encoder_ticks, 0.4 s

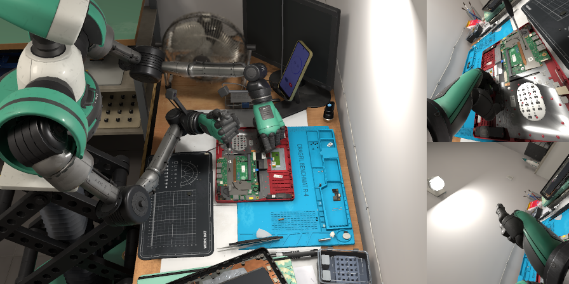R joints 35 0 -72 83 93 102 -2, 495 35 217, 94 11 33, 6 -99 15, 0, tips 54 100 77, 23 46 56, 5 45 53, -13 42 46, -29 41 44. L joints 41 23 -29 79 65 -76 -55, 547 111 8, 1 -1 -100, -26 96 -2, 1, tips 18 -35 107, 18 -59 108, 6 -43 74, -10 -40 66, -22 -39 60. Torso joints 225. Base. Camera 439 -1183 1246, -2 73 -68, 100 -3 -6
2449,2043,1234,2996,3111,3208,2023,0,54,100,77,23,46,56,5,45,53,-13,42,46,-29,41,44,2518,2313,1715,2943,2783,1184,1425,1,18,-35,107,18,-59,108,6,-43,74,-10,-40,66,-22,-39,60,225,0,0,2048

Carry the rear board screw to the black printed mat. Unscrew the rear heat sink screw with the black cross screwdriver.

2440,2147,1200,3115,3143,3072,2082,0,55,100,77,23,48,55,5,47,52,-13,44,45,-30,42,42,2519,2311,1711,2934,2778,1185,1422,2,18,-35,106,17,-61,109,6,-43,74,-10,-40,66,-21,-39,60,224,0,0,2048
